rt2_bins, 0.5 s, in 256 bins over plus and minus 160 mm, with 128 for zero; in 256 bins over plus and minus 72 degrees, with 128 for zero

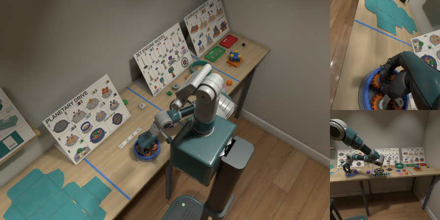R 337 -28 58, -1 0 -100, 50 87 0, 16, tips 9 32 123, 23 60 124, 7 65 125, -10 40 62, -21 39 55. Base. Camera -150 525 1351, 34 -51 -79, -83 -56 0

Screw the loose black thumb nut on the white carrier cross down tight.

0 127 128 129 128 128 103 255 130 134 124 128 125 127 128 123 125 128 128 126 127 129 125 128 128 128
